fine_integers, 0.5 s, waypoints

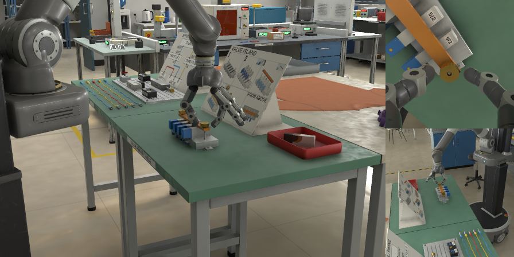R 599 -27 890, 0 0 -100, 53 -85 0, 39, tips 0 -33 176, 30 119 161, 0 30 178, -30 120 161. Camera -409 -1048 1289, 65 70 -29, 73 -69 -1
59919,-2668,88965,-30141,-8720,10,3949,0,-3254,17573,3034,11950,16134,0,3025,17823,-3034,12021,16086

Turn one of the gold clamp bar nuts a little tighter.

57775,-2018,94965,-30406,-8811,-1455,5526,0,-4355,17572,3034,12432,15722,0,4129,17823,-3034,12585,15570
